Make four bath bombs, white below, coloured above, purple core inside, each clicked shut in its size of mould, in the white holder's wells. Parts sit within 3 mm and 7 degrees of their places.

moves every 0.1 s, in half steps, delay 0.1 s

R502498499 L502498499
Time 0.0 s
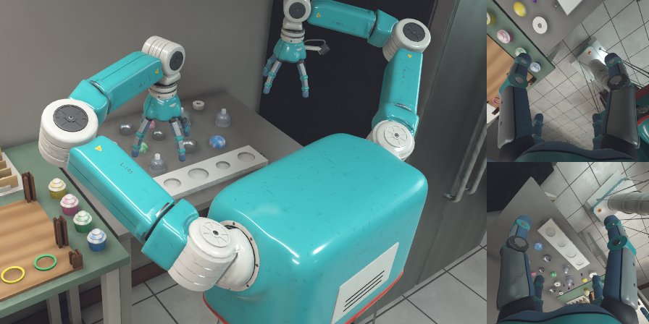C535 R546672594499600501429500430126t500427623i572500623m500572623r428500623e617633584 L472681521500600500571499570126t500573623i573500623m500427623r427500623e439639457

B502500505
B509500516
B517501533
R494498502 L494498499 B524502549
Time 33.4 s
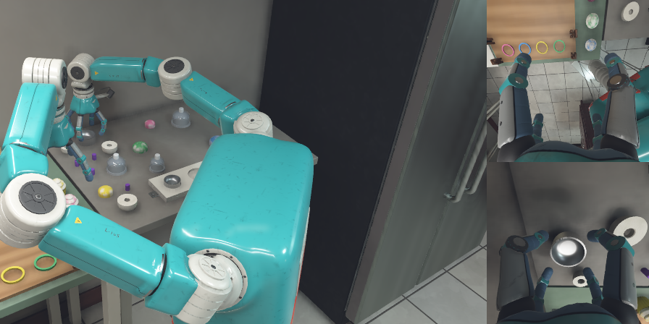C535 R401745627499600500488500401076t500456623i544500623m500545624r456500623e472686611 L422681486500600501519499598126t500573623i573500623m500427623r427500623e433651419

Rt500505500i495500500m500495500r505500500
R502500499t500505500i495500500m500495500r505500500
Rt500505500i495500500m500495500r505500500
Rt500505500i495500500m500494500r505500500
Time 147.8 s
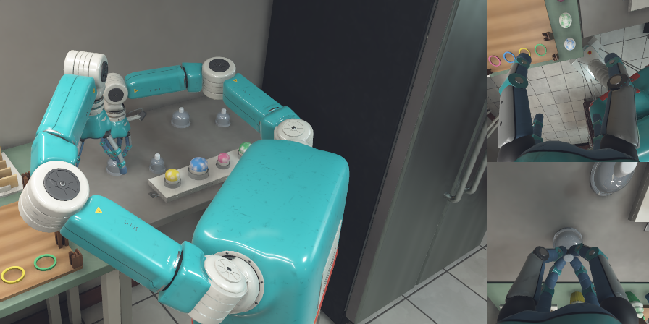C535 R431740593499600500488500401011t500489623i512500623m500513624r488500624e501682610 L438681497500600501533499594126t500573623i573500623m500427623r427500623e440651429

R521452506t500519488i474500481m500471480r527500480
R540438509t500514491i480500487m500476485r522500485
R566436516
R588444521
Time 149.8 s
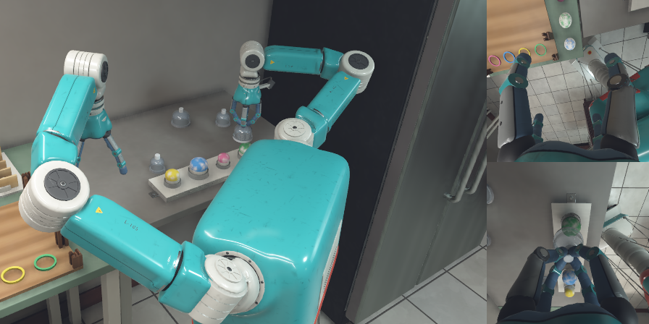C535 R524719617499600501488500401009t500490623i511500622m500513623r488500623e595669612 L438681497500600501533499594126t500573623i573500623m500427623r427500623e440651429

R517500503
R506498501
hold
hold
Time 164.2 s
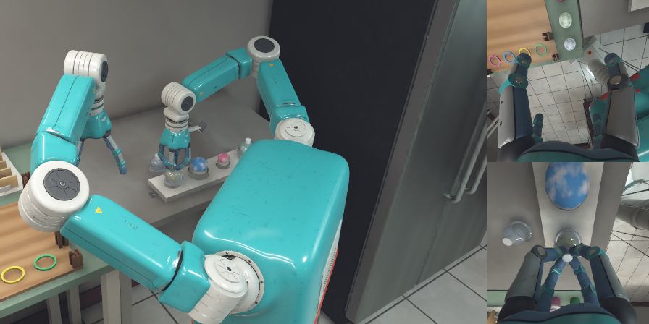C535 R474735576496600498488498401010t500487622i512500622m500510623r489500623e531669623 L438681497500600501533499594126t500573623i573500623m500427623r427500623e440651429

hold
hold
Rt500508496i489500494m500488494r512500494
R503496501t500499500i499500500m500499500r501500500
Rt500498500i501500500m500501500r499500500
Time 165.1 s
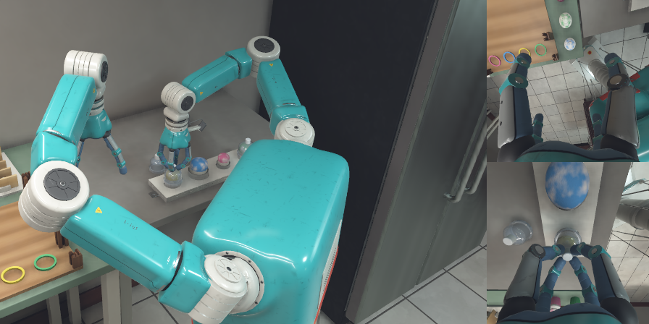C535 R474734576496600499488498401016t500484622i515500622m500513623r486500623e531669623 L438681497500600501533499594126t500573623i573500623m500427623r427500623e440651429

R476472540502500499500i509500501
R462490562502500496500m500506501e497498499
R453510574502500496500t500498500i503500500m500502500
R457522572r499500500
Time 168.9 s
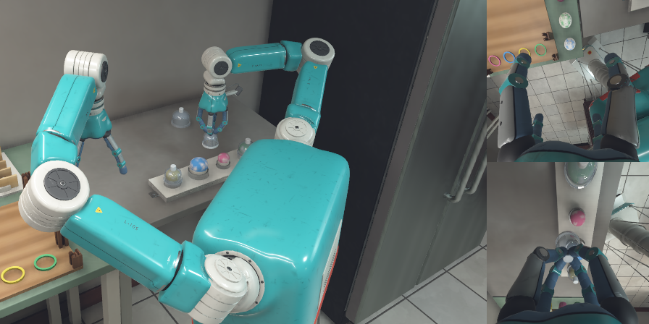C535 R501719603499600501488501401009t500490623i511500622m500512623r488500623e571667623 L438681497500600501533499594126t500573623i573500623m500427623r427500623e440651429

R534510504
R516506502
hold
hold
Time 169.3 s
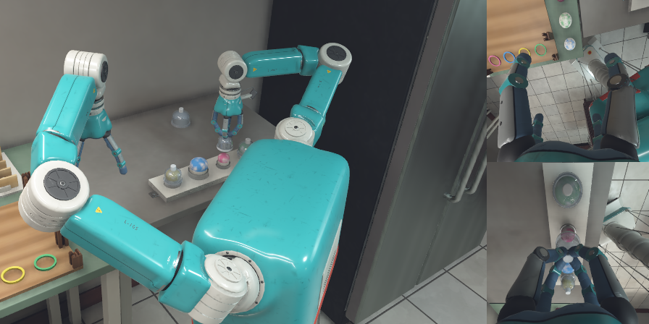C535 R510722604499600501488501401009t500490623i510500622m500512623r488500623e580668620 L438681497500600501533499594126t500573623i573500623m500427623r427500623e440651429

hold
R501510502497500507500
R504522502494500513500e529512490
R506532501495500511500
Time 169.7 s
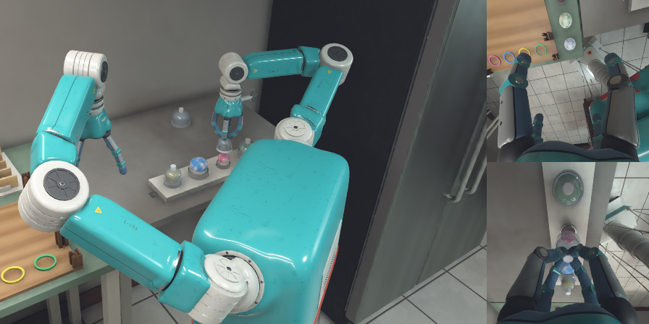C535 R510724604497600500488499401009t500490623i510500622m500512623r488500623e581668619 L438681497500600501533499594126t500573623i573500623m500427623r427500623e440651429

R503538501
R500538500
R500532500
R502524499
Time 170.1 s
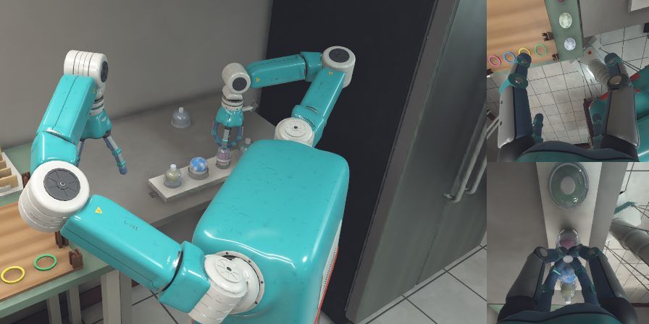C535 R510732604493600498488497401009t500490623i510500622m500512623r488500623e584670619 L438681497500600501533499594126t500573623i573500623m500427623r427500623e440651429

R502518499
R500512500
R500506500
hold
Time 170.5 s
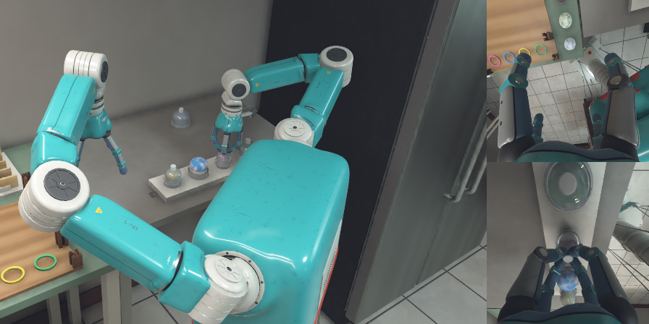C535 R510736604493600498488497401009t500490623i510500622m500512623r488500623e583670619 L438681497500600501533499594126t500573623i573500623m500427623r427500623e440651429

hold
R503506501
R503512501
R504518499
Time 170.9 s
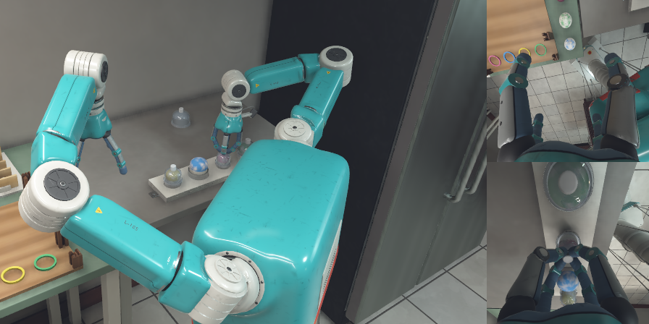C535 R510736604493600498488497401009t500490622i510500622m500512623r488500623e583670619 L438681497500600501533499594126t500573623i573500623m500427623r427500623e440651429

R503522501
R503526501
R503528501
hold
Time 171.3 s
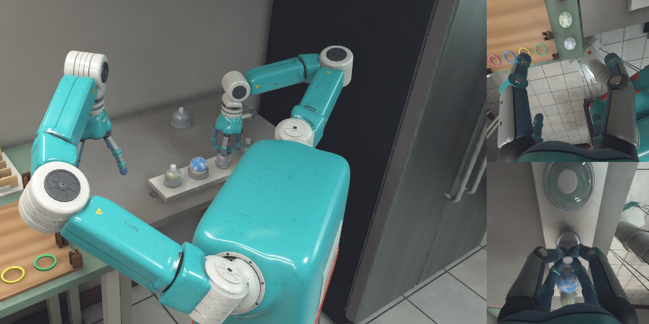C535 R510737604492600499488498401009t500490622i510500622m500512622r488500623e583669619 L438681497500600501533499594126t500573623i573500623m500427623r427500623e440651429

R503526501
R503514501
R503500501
R503490501
R503486501
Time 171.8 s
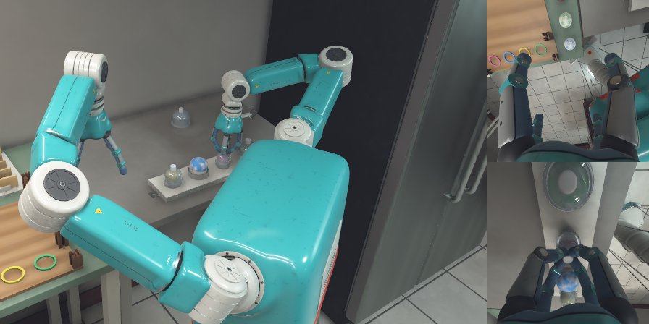C535 R510737604493600498488497401009t500490622i510500622m500512622r488500623e583670619 L438681497500600501533499594126t500573623i573500623m500427623r427500623e440651429

R502484499
R502488499
hold
Ri471500478
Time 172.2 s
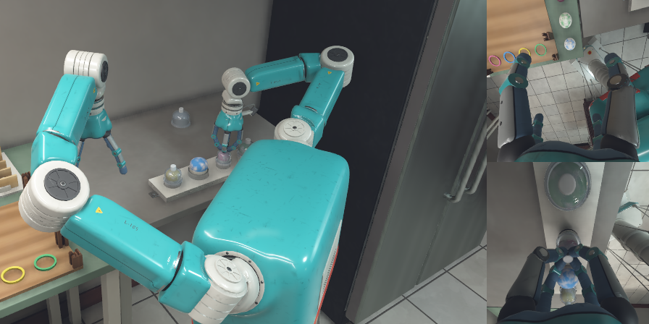C535 R510735604493600498488497401009t500490622i510500622m500512622r488500623e583669619 L438681497500600501533499594126t500573623i573500623m500427623r427500623e440651429

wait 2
R500502500
R502508499
R502510499
R502506499
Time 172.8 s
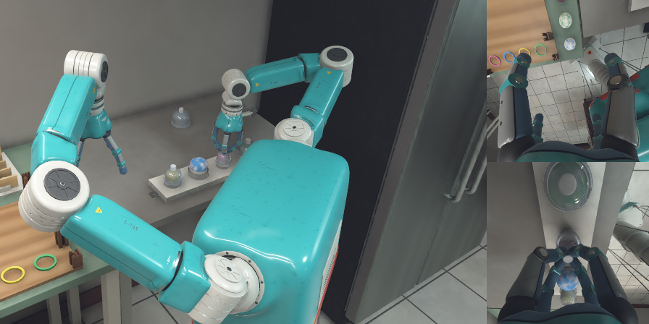C535 R510736604493600498488497401009t500490622i510500622m500512622r488500623e583669619 L438681497500600501533499594126t500573623i573500623m500427623r427500623e440651429

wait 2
Rt500511494i484500491m500483491r516500491
R501498502t500499500i499500500m500499500r501500500
R501496502t500498500i501500500m500501500r499500500
R500494500t500498500i502500500m500502500r498500500
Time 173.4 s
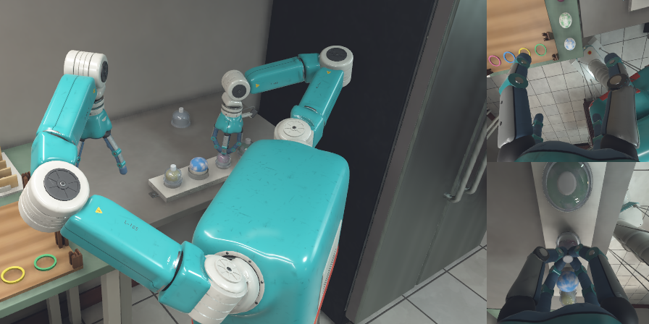C535 R510736604493600498488497401010t500489623i511500623m500513623r487500623e583669619 L438681497500600501533499594126t500573623i573500623m500427623r427500623e440651429

R502486499t500497499i503500499m500503499r497500499
R499476503t500492499i508500499m500508499r493500499
R487468521t500488500i512500500m500511500r489500500
R474466544
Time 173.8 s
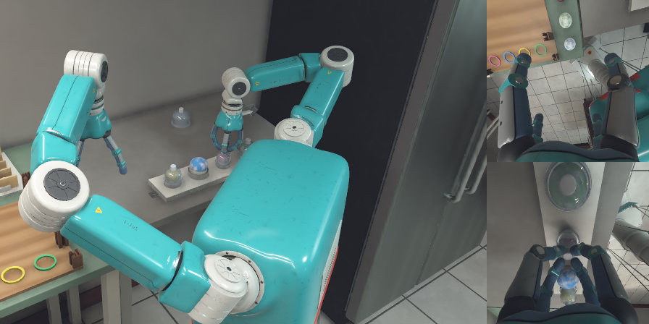C535 R510735604493600498488497401016t500486623i514500622m500515623r484500623e584669619 L438681497500600501533499594126t500573623i573500623m500427623r427500623e440651429

R459476565501500497500i507500501
R451486581m500502500r498500500
R448496588501500497500
R446502589503500498500
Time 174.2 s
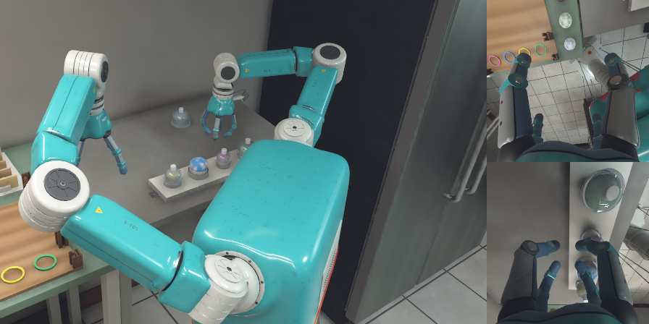C535 R502729617495600498488497401037t500475623i525500623m500525623r475500623e577669621 L438681497500600501533499594126t500573623i573500623m500427623r427500623e440651429

R446504589503500498500
R446504589e432502514
R446506589502500499500e427502510
R446508589503500498500
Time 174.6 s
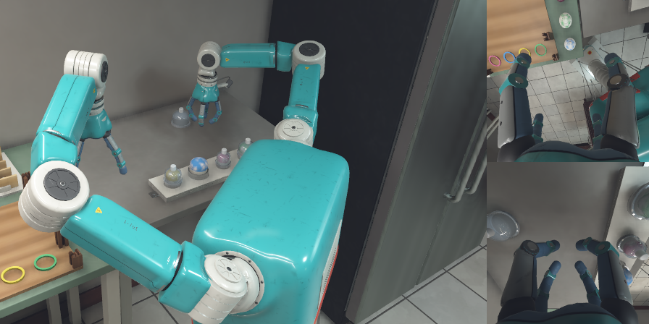C535 R490730637497600498488498401037t500475623i525500623m500525623r475500623e563670625 L438681497500600501533499594126t500573623i573500623m500427623r427500623e440651429

R446510589503500498500
R448510588
R454510579502500499500
R462508566503500498500
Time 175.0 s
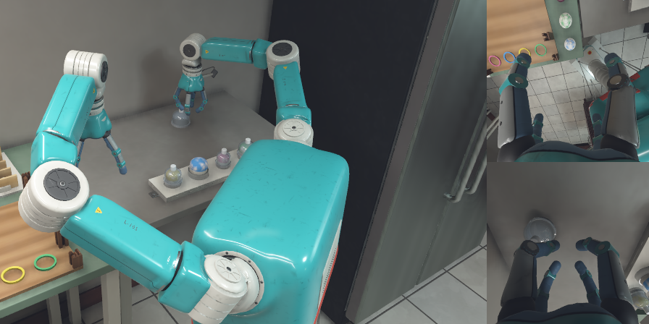C535 R478732656498600499489499401037t500475623i525500623m500525623r475500623e544673626 L438681497500600501533499594126t500573623i573500623m500427623r427500623e440651429

R473504547
R486502529
R494500513
hold
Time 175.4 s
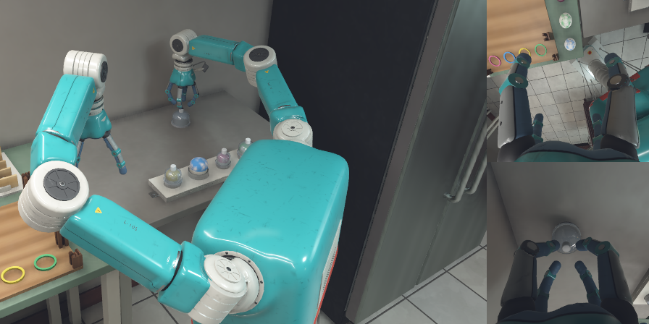C535 R471734667499600500489500401037t500475623i525500623m500525623r475500623e531677625 L438681497500600501533499594126t500573623i573500623m500427623r427500623e440651429

hold
hold
hold
hold
R503512498t500504500i496500500m500496500r505500500
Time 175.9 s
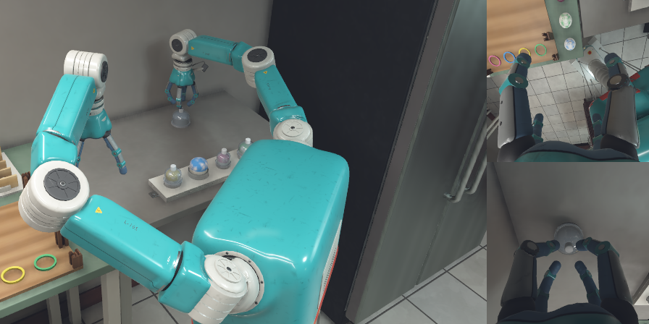C535 R471734667499600500489500401037t500475623i525500623m500525623r475500623e530678625 L438681497500600501533499594126t500573623i573500623m500427623r427500623e440651429

R503526498500502500500
R504526499t500504500i495500500m500495500r505500500
R502518499t500504500i495500500m500495500r505500500
Rt500504500i495500500m500495500r505500500
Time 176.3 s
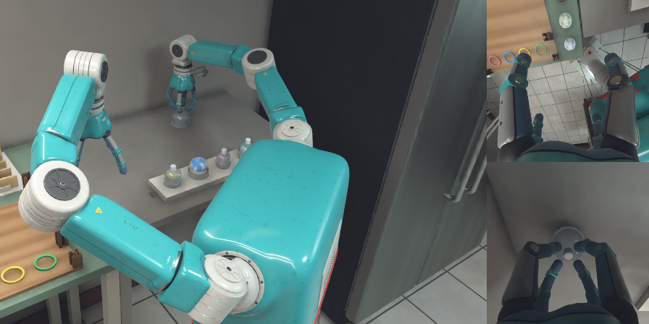C535 R471739667499600500488500401029t500479623i521500623m500521623r479500623e530679625 L438681497500600501533499594126t500573623i573500623m500427623r427500623e440651429

Rt500504500i495500500m500495500r505500500
Rt500504500i495500500m500495500r505500500
Rt500504500i495500500m500495500r505500500
Rt500504500i495500500m500495500r506500500
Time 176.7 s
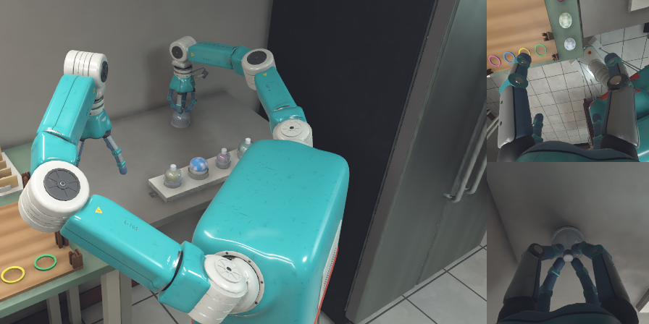C535 R471740667499600500488500401019t500484623i516500623m500516623r485500623e531680625 L438681497500600501533499594126t500573623i573500623m500427623r427500623e440651429

Rt500504500i495500500m500495500r506500500
R502498499t500504501i497500500m500499500r501500500
R502496499t500503500i500500499
R502488499t500507496i486500493m500486493r515500492
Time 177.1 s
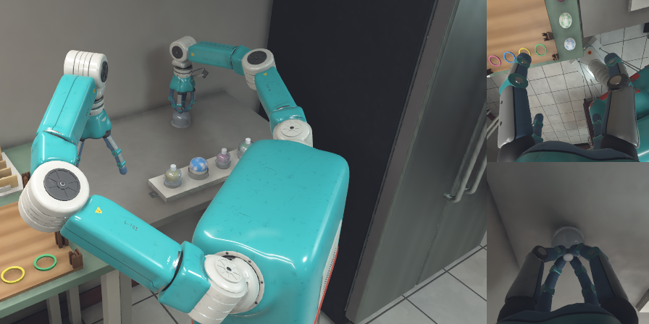C535 R471740667499600500488500401013t500487624i513500624m500514624r487500625e531680625 L438681497500600501533499594126t500573623i573500623m500427623r427500623e440651429

R502478496t500515490i475500484m500474484r527500483
R507466478t500515490i475500484m500474483r526500483
R513458455t500513491i477500485m500477485r524500484
R521456431
